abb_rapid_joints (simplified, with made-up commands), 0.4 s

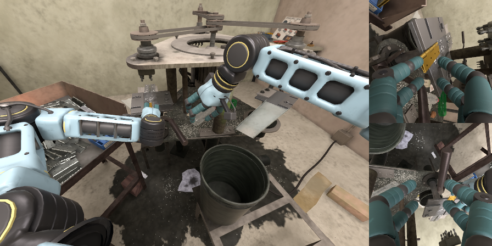R joints 111 -3 -90 66 114 -70 -71, 473 179 298, 9 44 -89, -78 58 21, 39, tips 19 -28 131, 19 28 131, -19 28 131, -19 -28 131. L joints 101 77 -112 136 -163 99 84, 481 403 216, 65 66 -38, 49 1 87, 20, tips 19 18 131, 19 -18 131, -19 -18 131, -19 18 131. Torso joints 518. Base. Head 29 40. Camera 128 43 572, 67 36 -65, 48 -88 0
T_ROB_R: MoveAbsJ [111.0,-2.8,-90.2,66.3,113.7,-70.4,-70.8], v10, fine, tool0;
T_ROB_R: g_MoveTo 39.5;
T_ROB_R: Set_thumb [18.6,-28.0,131.1];
T_ROB_R: Set_index [18.6,27.7,131.1];
T_ROB_R: Set_middle [-18.6,27.7,131.1];
T_ROB_R: Set_ring [-18.6,-27.7,131.1];
T_ROB_L: MoveAbsJ [100.6,77.4,-112.3,136.1,-162.7,99.1,84.5], v10, fine, tool0;
T_ROB_L: g_MoveTo 19.8;
T_ROB_L: Set_thumb [18.7,18.0,131.1];
T_ROB_L: Set_index [18.6,-18.0,130.9];
T_ROB_L: Set_middle [-18.6,-18.0,131.4];
T_ROB_L: Set_ring [-18.6,17.6,130.9];
Set_torso [517.8];
Set_base [0.0,0.0,0.0];
Set_head [28.6,40.2];

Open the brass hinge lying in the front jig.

T_ROB_R: g_MoveTo 39.9;
T_ROB_R: Set_thumb [18.6,-27.9,131.2];
T_ROB_R: Set_index [18.6,28.2,131.3];
T_ROB_R: Set_middle [-18.6,28.2,131.3];
T_ROB_R: Set_ring [-18.6,-28.2,131.3];
T_ROB_L: MoveAbsJ [106.0,82.1,-112.8,136.9,-160.0,93.8,31.9], v60, fine, tool0;
T_ROB_L: g_MoveTo 8.5;
T_ROB_L: Set_thumb [18.7,11.5,129.9];
T_ROB_L: Set_index [18.6,-10.0,129.3];
T_ROB_L: Set_middle [-18.6,-9.4,129.2];
T_ROB_L: Set_ring [-18.6,9.8,129.2];
Set_base [-0.1,-0.1,0.0];
